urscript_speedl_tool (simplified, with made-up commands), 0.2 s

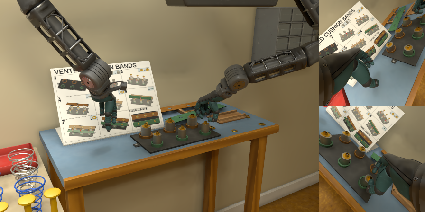R 185 439 1156, -3 100 3, -71 -4 70, 12, tips 17 28 107, 17 66 108, 6 44 74, -10 40 66. L -169 391 1001, 1 100 0, 0 0 -100, 51, tips 15 -14 125, 24 -80 125, 7 -80 125, -10 -40 66. Base. Camera 500, 0 31 95, 100 0 0

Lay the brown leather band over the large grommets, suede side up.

right: speedl(in_tool([0.002, 0.000, -0.045, 0.00, 0.00, 0.00]), a=5)
right: rq_move(223)
right: set_thumb([0.000, 0.000, 0.000])
right: set_index([0.000, 0.000, 0.000])
right: set_middle([0.000, 0.000, 0.000])
right: set_ring([0.000, 0.000, 0.000])
left: speedl(in_tool([0.000, 0.000, 0.000, 0.00, 0.00, 0.00]), a=5)
left: rq_move(120)
left: set_thumb([0.000, 0.000, 0.000])
left: set_index([0.000, 0.000, 0.000])
left: set_middle([0.000, 0.000, 0.000])
left: set_ring([0.000, 0.000, 0.000])
set_base([0.000, 0.000, 0.00])
